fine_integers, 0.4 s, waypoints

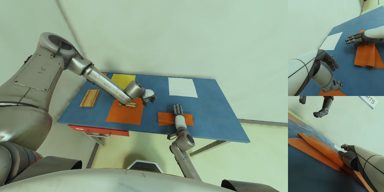R 500 -192 100, 52 -1 -86, 86 1 52, 39, tips 31 105 100, 29 155 104, 5 165 110, -19 157 105. L 542 13 221, -1 1 -100, -72 70 2, 40, tips 14 -23 134, 25 -79 135, 6 -79 135, -11 -79 132. Base. Head 6 50. Camera 131 8 795, 64 7 -77, 11 -99 0
50008,-19226,10027,19081,19143,5253,3883,3062,10526,10024,2862,15513,10438,494,16545,11039,-1887,15656,10500,54217,1257,22112,12187,-28893,-254,3959,1406,-2296,13377,2461,-7872,13518,643,-7879,13522,-1147,-7905,13158,0,0,0,1055,8737

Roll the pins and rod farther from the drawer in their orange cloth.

48121,-19067,10008,19086,19146,5247,3934,3062,10430,10179,2937,15456,10415,492,16552,11032,-1896,15624,10560,54246,1255,22091,12188,-28892,-252,3988,1407,-2211,13391,2460,-7842,13521,645,-7983,13450,-1149,-7896,13160,22,13,5,1072,8739
